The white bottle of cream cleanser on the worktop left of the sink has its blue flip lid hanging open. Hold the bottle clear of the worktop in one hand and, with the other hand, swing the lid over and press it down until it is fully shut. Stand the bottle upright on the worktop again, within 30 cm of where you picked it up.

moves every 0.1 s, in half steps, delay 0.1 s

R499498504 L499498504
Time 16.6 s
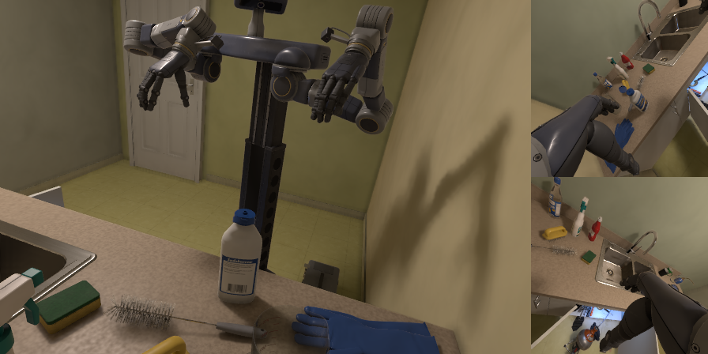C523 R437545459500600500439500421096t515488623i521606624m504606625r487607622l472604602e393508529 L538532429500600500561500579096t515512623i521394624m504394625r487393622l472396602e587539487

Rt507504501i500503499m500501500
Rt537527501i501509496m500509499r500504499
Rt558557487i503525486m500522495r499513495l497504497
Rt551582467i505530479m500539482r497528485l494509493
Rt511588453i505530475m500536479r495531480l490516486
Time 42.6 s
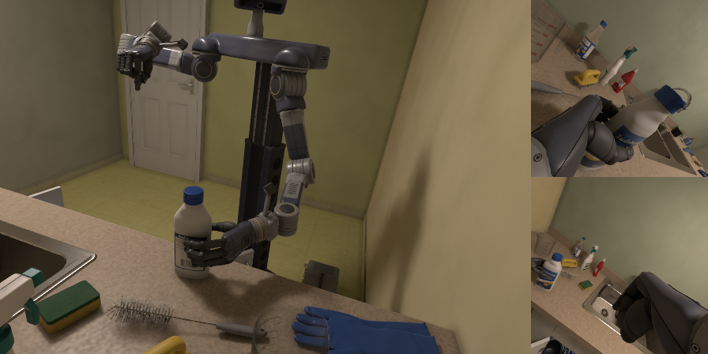C523 R409539478502591458485459410000t521544580i517547624m506544575r490540566l478539560e363519584 L469606398401514510509497599056t515492625i520420626m503420626r487420621l472409609e540597495

Lt501504500l500497499
Lt500498501i501498500l499500500
L508496503t500505501i501491500m500491500r500491500l499494497
L520490501t500513499i500486500m501483499r500483500l500491496e515494496
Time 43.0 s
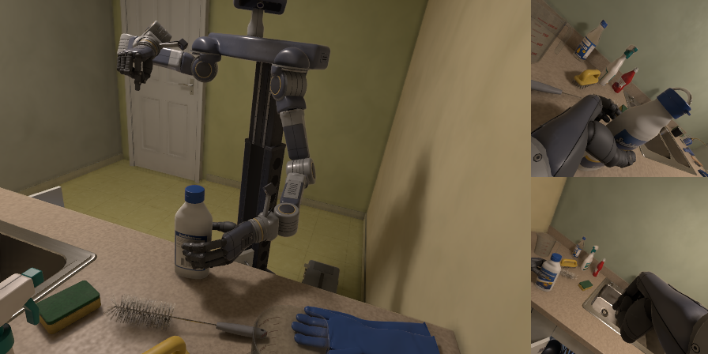C523 R409539478502591458485459410000t521544580i517547624m506544575r490540566l478539560e363519584 L469606398401514510509496599069t515497624i520413626m503413626r487413621l472406607e540597495

L536484499t500515498i500483498m501482499l500490495
L551480497i500489498l500495497
L559478496t500505499m500495500r500495500l500498499
L561476494
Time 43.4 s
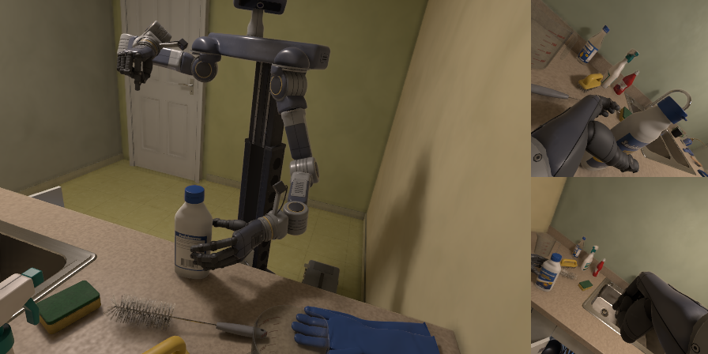C523 R409538478502591458485459410000t521544580i517547624m506544575r490540566l478539560e363519584 L476603398401514510509496599096t515510623i521396624m504395625r487397622l472396603e544596495

L559478496
L553480497
L545482498
L534486499
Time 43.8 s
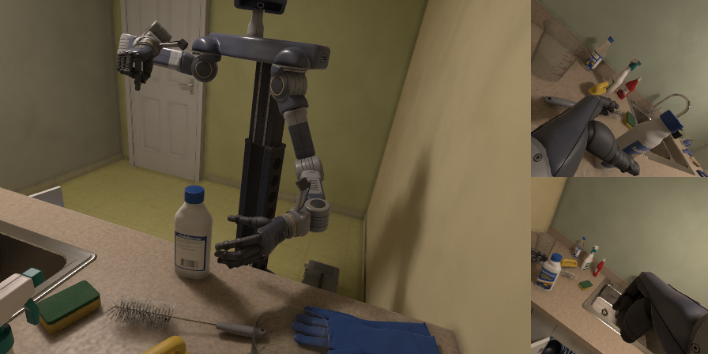C523 R409538478502591458485459410000t521544580i517547624m506544575r490540566l478539560e363519584 L490598396401514510509497600096t515513623i521394624m504393625r487393622l472396602e549594495

L520490501
hold
L502498502
hold
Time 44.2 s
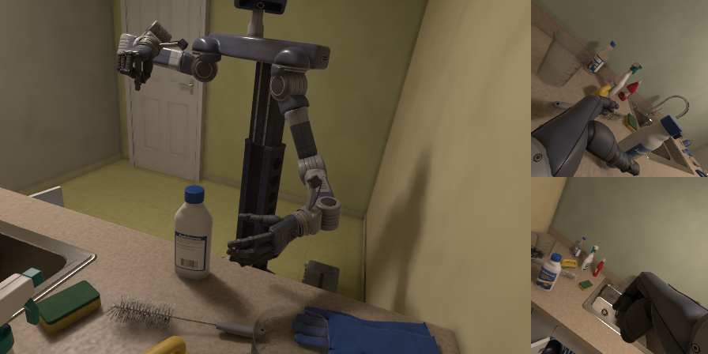C523 R409538478501591458485459410000t521544580i517547624m506544575r490540566l478539560e363519584 L494597396401514510509496599096t515513623i521394624m504393625r487393622l472396602e549593495

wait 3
L500500502
hold
hold
L500498502
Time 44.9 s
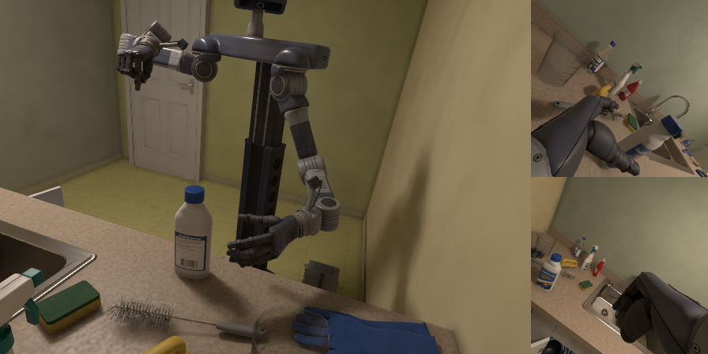C523 R409538478501591458485459410000t521544580i517547624m506544575r490540566l478539560e363519584 L494597396401514510509496599096t515513623i521394624m504393625r487393622l472396602e549593495

hold
hold
hold
hold
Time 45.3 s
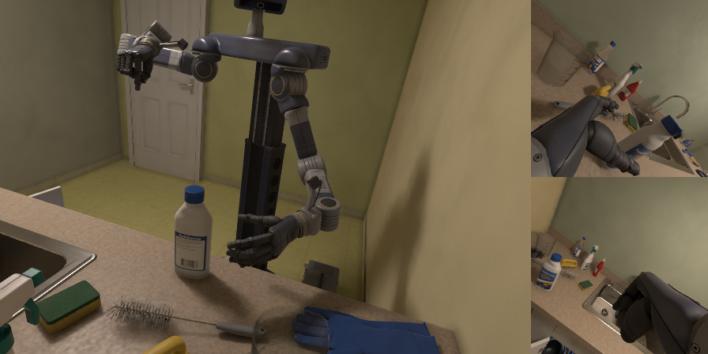C523 R409538478501591458485459410000t521544580i517547624m506544575r490540566l478539560e363519584 L494597396401514510509496599096t515513623i521394624m504393625r487393622l472396602e549593495

hold
hold
hold
hold
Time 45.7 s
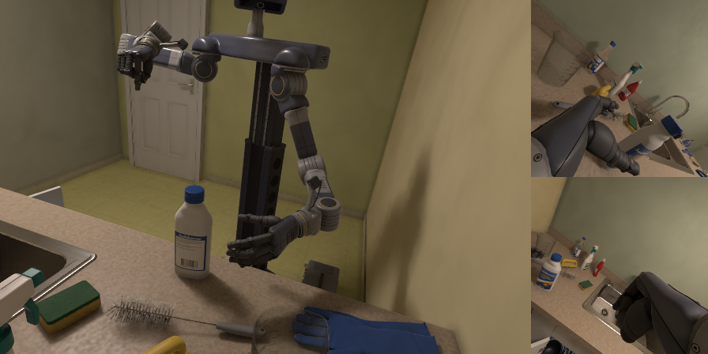C523 R409538478501591458485459410000t521544580i517547624m506544575r490540566l478539560e363519584 L494597396401514510509496599096t515513623i521394624m504393625r487393622l472396602e549593495

done
